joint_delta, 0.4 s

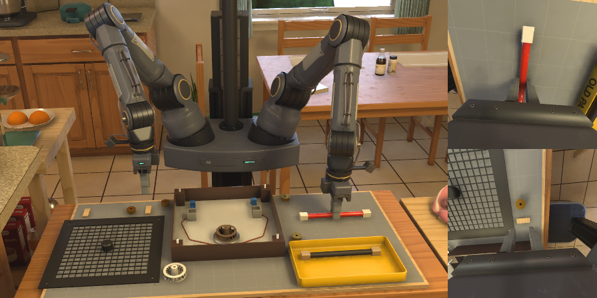R joints 23 26 24 115 -43 48 -65, 403 -249 849, 0 0 -100, -100 -6 0, 28. L joints 12 38 -3 106 -31 35 -75, 443 296 776, 0 0 -100, 100 6 0, 13. Torso joints 465. Base. Camera 1688 1 1592, -90 -2 -44, -1 100 -2

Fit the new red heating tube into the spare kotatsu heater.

L496483507500507522497496
